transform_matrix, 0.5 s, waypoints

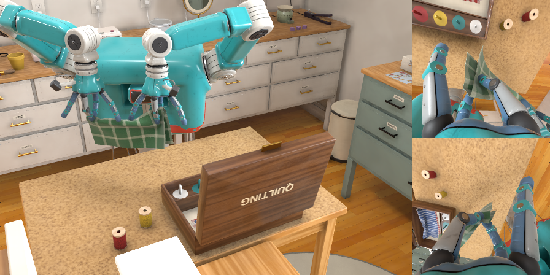R 426 -93 246, 13 1 -99, -98 12 -12, 0, tips 0 -3 121, 83 0 119, 0 10 120, -76 0 122. L 426 91 240, 12 -3 -99, 99 -12 12, 0, tips 0 1 124, 75 0 122, 0 -10 126, -75 0 122. Base. Camera 1482 256 794, -87 -2 -50, -3 100 0
right matrix: -0.122 -0.985 0.125 0.426 -0.992 0.125 0.011 -0.093 -0.027 -0.123 -0.992 0.246; gripper: 0.000; thumb: 0.000 -0.003 0.121; index: 0.083 0.000 0.119; middle: 0.000 0.010 0.120; ring: -0.076 0.000 0.122
left matrix: 0.120 0.985 0.121 0.426 0.993 -0.117 -0.034 0.091 -0.019 0.125 -0.992 0.240; gripper: 0.000; thumb: 0.000 0.001 0.124; index: 0.075 0.000 0.122; middle: 0.000 -0.010 0.126; ring: -0.075 0.000 0.122
base: 0.000 0.000 0.000

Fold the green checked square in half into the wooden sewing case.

right matrix: -0.107 -0.986 0.124 0.483 -0.994 0.109 0.011 -0.027 -0.024 -0.123 -0.992 0.223; thumb: 0.000 0.006 0.115; index: 0.085 0.000 0.117; middle: 0.000 0.000 0.114
left matrix: 0.120 0.984 0.128 0.484 0.992 -0.123 0.010 0.158 0.025 0.126 -0.992 0.223; thumb: 0.000 -0.014 0.114; middle: 0.000 0.015 0.110
